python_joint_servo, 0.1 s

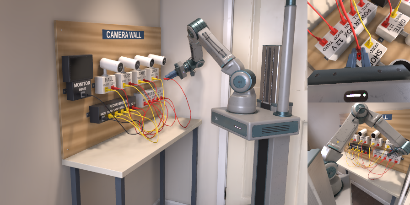R joints 51 42 -52 107 -82 -88 103, 258 -535 296, 86 -20 -46, 50 47 73, 11. Torso joints 539. Base. Camera 1076 1418 542, -34 -92 -19, -94 35 0
arm.servo_j([0.897, 0.738, -0.903, 1.873, -1.425, -1.528, 1.794])
arm.gripper.move(0.011)
torso.move(0.539)
base.move(0.000, 0.000, 0.000)

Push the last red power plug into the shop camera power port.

arm.servo_j([0.896, 0.755, -0.889, 1.839, -1.403, -1.512, 1.813])
arm.gripper.move(0.000)
